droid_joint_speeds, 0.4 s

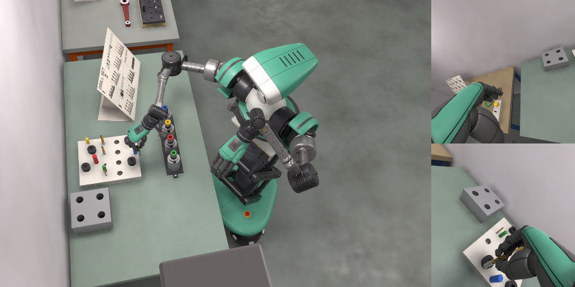R joints 80 64 -71 110 -126 79 -119, 537 -276 198, 0 -1 -100, 97 -26 1, 1, tips 15 39 125, 24 57 126, 7 54 125, -10 41 60, -22 40 55. L joints 119 37 -57 92 81 -115 50, 438 153 539, 0 0 -100, -100 0 0, 96, tips 15 12 123, 21 -106 124, 4 -106 125, -13 -107 122, -28 -104 102. Torso joints 314. Base. Camera 1025 590 1834, -40 -34 -85, -73 68 8

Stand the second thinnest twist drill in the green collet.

[0.08, -0.03, 0.08, 0.66, 0.05, 0.55, 0.59, 1.00, 0.000, 0.000, 0.000, 0.000, 0.000, 0.000, 0.000, 0.000, 0.000, 0.000, 0.000, 0.000, 0.000, 0.000, 0.000, 0.00, 0.00, 0.00, 0.00, 0.00, 0.00, 0.00, 0.00, 0.000, 0.000, 0.000, 0.000, 0.000, 0.000, 0.000, 0.000, 0.000, 0.000, 0.000, 0.000, 0.000, 0.000, 0.000, 0.000, 0.000, 0.000, 0.000]
